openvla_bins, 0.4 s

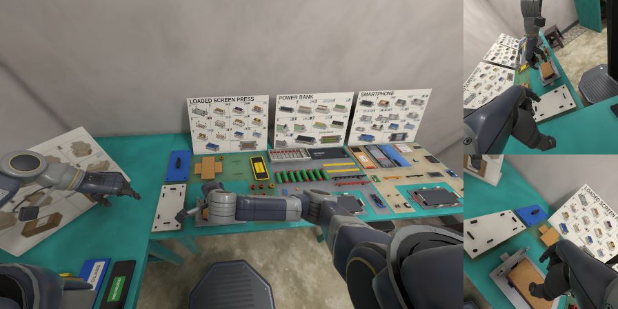R -82 185 593, -2 66 75, -36 -71 61, 30, tips 15 15 125, 15 76 125, 6 43 74, -10 40 66, -21 39 60. L -366 155 521, 0 65 76, -97 20 -17, 54, tips 15 0 124, 15 -94 125, 6 -44 74, -10 -40 66, -21 -40 59. Base. Camera 666, 0 -65 -76

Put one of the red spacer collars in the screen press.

155 125 130 122 88 86 48 128 132 127 128 122 127 128 128 127 128 128 127 128 128 127 128 128 128 128 128 128 144 128 128 128 128 128 128 128 128 128 128 128 128 128 128 128 128 128 128
